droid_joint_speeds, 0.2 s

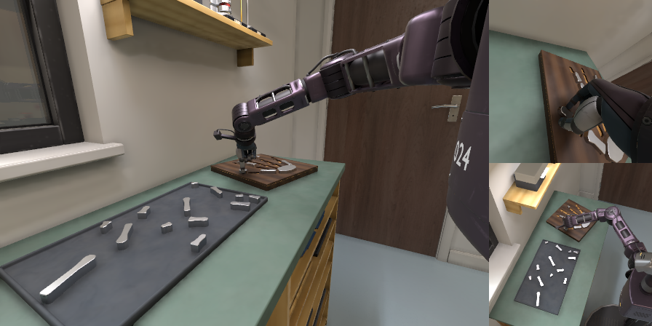R joints 90 65 -113 78 55 -67 94, 513 -498 37, -2 0 -100, 38 -93 0, 11, tips 13 22 104, 13 55 105, 6 37 58, -9 34 52, -18 34 47. Torso joints 630. Base. Camera 202 182 260, 40 -88 -26, -91 -40 -2

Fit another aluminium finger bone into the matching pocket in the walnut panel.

[0.09, 0.05, 0.04, 0.08, 0.01, -0.11, -0.05, 0.77, -0.001, 0.005, 0.004, 0.000, 0.009, -0.002, -0.002, -0.002, 0.014, 0.000, 0.000, 0.000, 0.005, -0.005, 0.007, 0.000, 0.000, 0.000, 0.00]
